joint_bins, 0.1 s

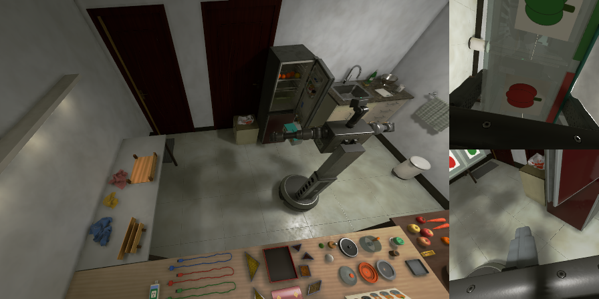R joints 42 70 -92 119 2 -3 -128, 424 -248 212, 48 71 -52, 82 -57 0, 0. L joints 38 59 -91 83 14 61 -40, 422 267 211, 13 -99 1, 0 1 100, 100. Torso joints 924. Base. Camera -876 1148 1702, 61 -3 -79, -8 -100 -3

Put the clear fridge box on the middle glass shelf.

128 128 128 128 128 128 128 0 128 128 128 128 128 128 128 216 128 149 128 128
